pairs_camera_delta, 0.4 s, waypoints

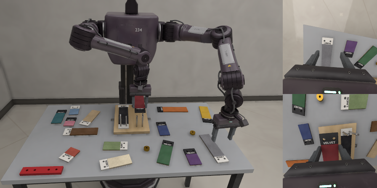R -9 64 1100, -3 89 46, -100 0 -7, 57. L 366 199 909, -3 88 47, -98 6 -17, 70. Base. Camera 1553, 3 -88 -47

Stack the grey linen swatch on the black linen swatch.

R: position x=+1 y=+10 z=+6 rotation rx=+0.2 ry=-1.0 rz=-0.4 grip=-10 | L: position x=+18 y=+45 z=+13 rotation rx=-0.3 ry=-0.3 rz=-0.3 | base forward=+0 left=+0 turn_left=+0.0
